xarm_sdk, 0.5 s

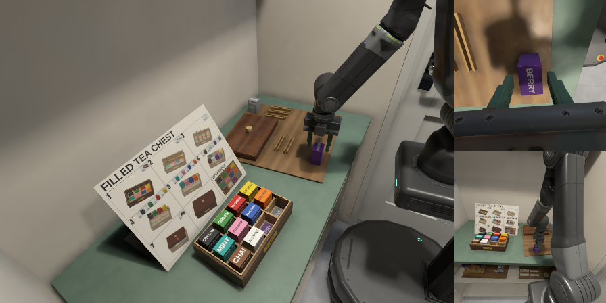R 427 18 78, 0 0 -100, -100 -3 0, 51. Base. Camera 348 755 667, 41 -65 -64, -89 -45 -11
arm.set_servo_cartesian([426.5, 17.9, 77.7, 180.0, -0.1, -88.3])
arm.set_gripper_position(394)
base.move(0.0, 0.0, 0.0)

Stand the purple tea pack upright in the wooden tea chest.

arm.set_servo_cartesian([426.3, 18.0, 77.4, 180.1, 0.1, -88.4])
arm.set_gripper_position(184)
